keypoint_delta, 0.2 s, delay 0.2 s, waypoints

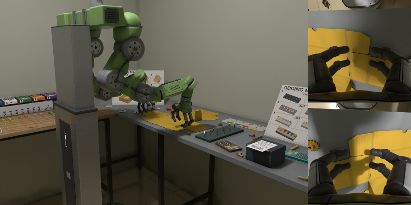R 149 477 1561, -16 96 22, -59 -27 76, 44, tips 18 -30 131, 18 30 131, -18 30 131, -18 -30 131. L -52 477 1816, 17 96 -21, -59 27 76, 45, tips 18 31 131, 18 -30 131, -18 -30 131, -18 30 131. Base. Camera 510, 0 22 98, 100 1 0

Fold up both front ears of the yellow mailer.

R490526491498502499493497506t500499500i500500500m500500500r500501500 L489527493498502499503497493t500500500i500501500m500501500r500500500 B500500500
